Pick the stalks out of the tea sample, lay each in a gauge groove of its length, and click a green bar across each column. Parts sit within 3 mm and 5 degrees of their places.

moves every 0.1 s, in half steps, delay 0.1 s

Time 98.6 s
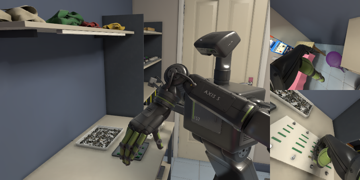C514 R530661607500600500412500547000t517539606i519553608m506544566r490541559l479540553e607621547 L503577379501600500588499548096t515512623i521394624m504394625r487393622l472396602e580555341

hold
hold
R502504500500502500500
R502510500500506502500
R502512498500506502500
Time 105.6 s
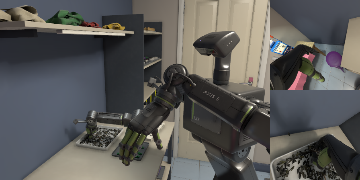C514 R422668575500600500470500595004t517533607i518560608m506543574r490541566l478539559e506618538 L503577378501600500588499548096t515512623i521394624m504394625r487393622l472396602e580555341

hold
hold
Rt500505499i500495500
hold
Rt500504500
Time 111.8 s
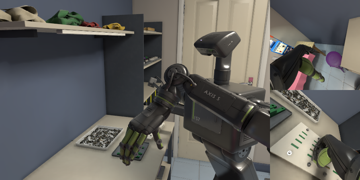C514 R524664594500600500408500540000t518538606i519552608m506544566r490541558l478541553e610619547 L503577379501600500588499548096t515512623i521394624m504394625r487393622l472396602e580555341

Rt500501500i500499500r500501500
Rt500499500i500501500m500500501r500499500
Rt500497500i500504500m500500501r500499500
Rt500495499i500506500
Rt500493501i499510501m500499503r500500502l500500502
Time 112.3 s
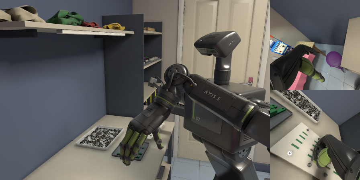C514 R523664594500600500408500539000t518537606i519553607m506544566r490541559l478540553e610619547 L504577379501600500588499548096t515512623i521394624m504394625r487393622l472396602e580555341

Rt500494500i499509501m500499505
Rt500499500i498508501m500500506r499501504l500499505
Rm500500504r500500504
R500494500t500501500i499500500m500500503r500499505l501499504
R502484502t500502499i500496499m500500499r500499501l501500501
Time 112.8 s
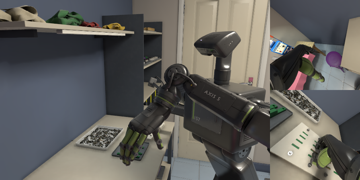C514 R523664594500600500408500539006t518532606i518563607m506544573r490541563l478540557e610619546 L504577378501600500588499548096t515512623i521394624m504394625r487393622l472396602e580555341

R509472518t500502499i501495499m500500497r500500497l501501498
R515466532r500500497l501500497e498492512
R511476526t500500501i500501501m500500502r500500502l500499502e494500506
Rt500502500i500499500m500500501r500500502l500499501
Rt500499501i500501501m500500502r500500502l500500502
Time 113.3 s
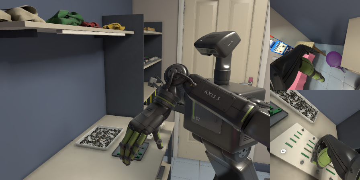C514 R525658598500600500408500539002t518534605i519559607m507543571r490540563l479539557e610617549 L504577379501600500588499548096t515512623i521394624m504394625r487393622l472396602e580555341

R500498498m500500502r500500502l500500501
hold
hold
R500500498
hold
hold
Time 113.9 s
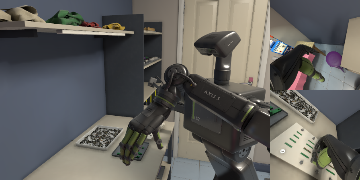C514 R525658598500600500408500539004t518533606i519560608m507543574r490540566l479539559e610617549 L503577379501600500588499548096t515512623i521394624m504394625r487393622l472396602e580555341

hold
R476484497502508500500
R448472494502516500500
R420474490500524500500
R400484487500530500500
R390492485500534500500
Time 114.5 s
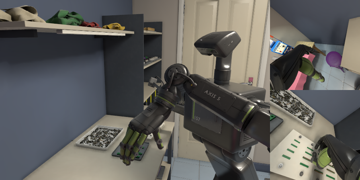C514 R516654597500600500413500549004t518533606i519560608m507543574r490540566l479539559e603621553 L504577379501600500588499548096t515512623i521394624m504394625r487393622l472396602e580555341

R390496485500536500500
R392496487500536500500
R392496485502536500500
R392496485502534500500
R392496485500534500500
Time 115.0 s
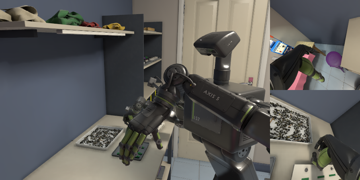C514 R486654594501600500434501575004t518533606i519560608m507543574r490540566l479539559e573630559 L503577379501600500588499548096t515512623i521394624m504394625r487393622l472396602e580555341

R392496485500536500500
R394496485502536500500
R394498485502534502500
R396500485500534502500e381468479
R404514487500532502500
